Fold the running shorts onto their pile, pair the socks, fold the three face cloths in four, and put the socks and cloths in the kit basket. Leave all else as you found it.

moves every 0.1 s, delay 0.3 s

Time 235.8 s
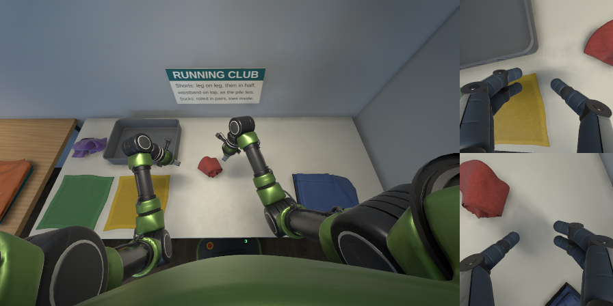C561 R502689359502593536558470575048t500467645i512532646m488532646e542651274 L427689346485594532592525470040t500529645i512472647m488472647e439653251

R519507504501498502500 L546508516501518502500t500501500
R516506504501498502500m500499500 L541507514501516501500t500501500
R513505503 L532505511500513501500
R509504502 L523503507500510501500
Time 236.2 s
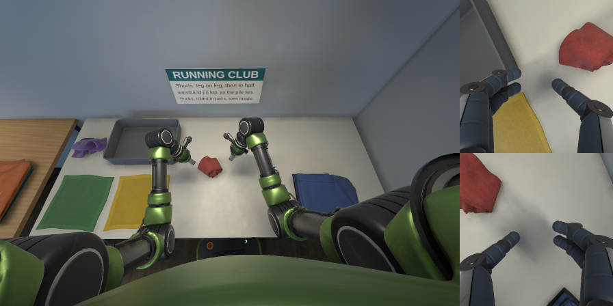C561 R508692361499593537558471576046t500468646i512530646m488532647e545651273 L443692352491593536582527451042t500531645i512471647m488471647e440653256

R505502501 L513501504
R502500500500500500500
hold
L500499499
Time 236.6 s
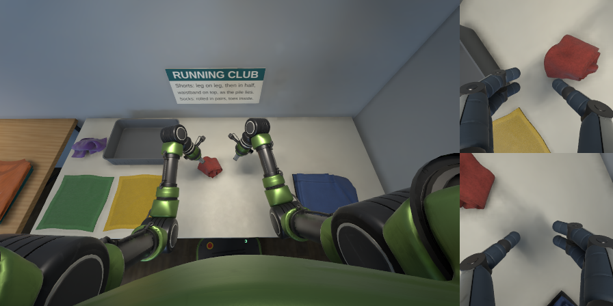C561 R513694362496593537557471577045t500468646i512530646m488531647e546651272 L456694356495593537572529437044t500531645i512470647m488470647e442651261

hold
hold
hold
hold
R499499499 L499500499
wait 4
